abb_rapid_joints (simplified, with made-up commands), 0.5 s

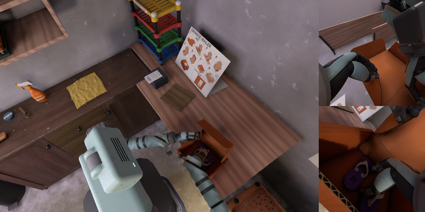R joints 53 32 -70 112 45 -96 105, 429 -17 840, 5 2 -100, 97 22 5, 48, tips 13 9 105, 18 70 105, 4 70 105. L joints 1 16 -27 121 13 -4 2, 438 47 977, 78 -50 -37, -31 21 -93, 5, tips 13 -31 105, 18 -47 105, 3 -49 107. Torso joints 267. Base. Camera 157 -247 1941, 20 51 -84, 84 -53 -12
T_ROB_R: MoveAbsJ [52.9,32.2,-70.0,112.4,45.2,-96.2,104.6], v10, fine, tool0;
T_ROB_R: g_MoveTo 48.4;
T_ROB_R: Set_thumb [12.6,9.3,104.8];
T_ROB_R: Set_index [17.9,70.5,105.1];
T_ROB_R: Set_middle [3.6,70.1,105.5];
T_ROB_L: MoveAbsJ [0.8,16.2,-26.6,120.9,12.8,-4.0,1.6], v10, fine, tool0;
T_ROB_L: g_MoveTo 4.6;
T_ROB_L: Set_thumb [12.8,-31.2,105.0];
T_ROB_L: Set_index [18.0,-47.4,105.3];
T_ROB_L: Set_middle [2.7,-49.4,106.6];
Set_torso [266.6];
Set_base [0.0,0.0,0.0];

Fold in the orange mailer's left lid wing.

T_ROB_R: MoveAbsJ [53.0,31.7,-70.5,110.4,46.9,-95.6,103.6], v20, fine, tool0;
T_ROB_R: g_MoveTo 44.8;
T_ROB_R: Set_thumb [12.7,9.4,104.8];
T_ROB_R: Set_index [16.7,62.9,106.3];
T_ROB_R: Set_middle [3.6,69.4,105.6];
T_ROB_L: MoveAbsJ [-2.7,16.9,-27.4,124.1,12.2,-3.6,1.0], v50, fine, tool0;
T_ROB_L: g_MoveTo 4.2;
T_ROB_L: Set_index [18.1,-47.5,105.3];
T_ROB_L: Set_middle [3.7,-47.4,105.6];
Set_base [0.1,-0.1,0.0];
